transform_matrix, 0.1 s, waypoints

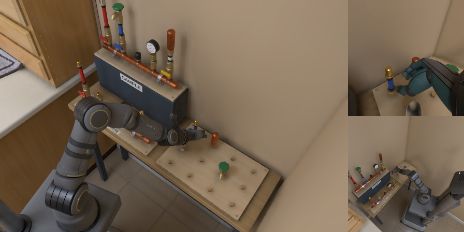R 549 -255 82, 65 17 -74, 26 -97 0, 28, tips 13 19 105, 18 59 106, 3 60 105. Base. Camera -172 -410 1105, 58 21 -78, 38 -92 4
matrix: 0.717 0.260 0.647 0.549 0.193 -0.966 0.174 -0.255 0.670 0.000 -0.742 0.082; gripper: 0.028; thumb: 0.013 0.019 0.105; index: 0.018 0.059 0.106; middle: 0.003 0.060 0.105
base: 0.000 0.000 0.000

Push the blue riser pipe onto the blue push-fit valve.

matrix: 0.722 0.256 0.643 0.560 0.193 -0.967 0.169 -0.252 0.665 0.002 -0.747 0.071; middle: 0.004 0.060 0.106
